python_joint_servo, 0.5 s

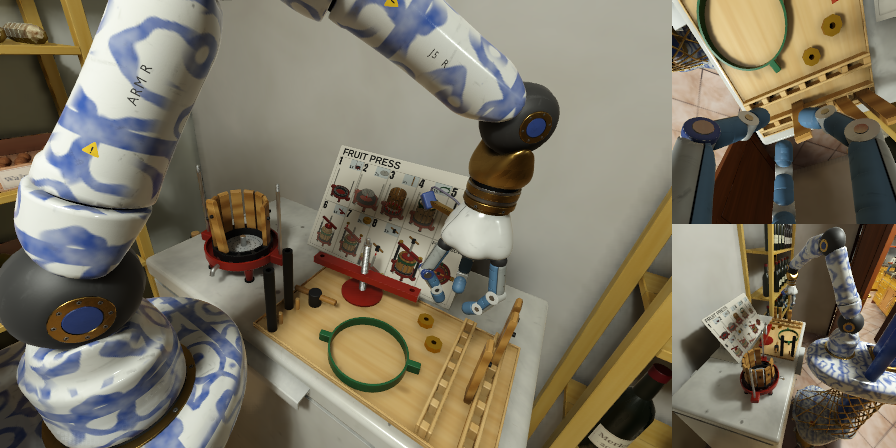R joints 15 24 -32 100 15 60 1, 405 -288 203, 0 1 -100, 60 -80 -1, 31, tips 0 -23 146, 20 12 146, -20 11 146. Torso joints 585. Base. Camera 9 -330 514, 72 48 -50, 58 -81 5
arm.servo_j([0.269, 0.425, -0.553, 1.753, 0.267, 1.045, 0.013])
arm.gripper.move(0.031)
arm.move_thumb(0.000, -0.023, 0.146)
arm.move_index(0.020, 0.012, 0.146)
arm.move_middle(-0.020, 0.011, 0.146)
torso.move(0.585)
base.move(0.000, 0.000, 0.000)

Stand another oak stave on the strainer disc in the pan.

arm.servo_j([0.360, 0.633, -0.634, 1.573, 0.412, 1.075, 0.388])
arm.move_index(0.021, 0.012, 0.147)
arm.move_middle(-0.020, 0.012, 0.146)
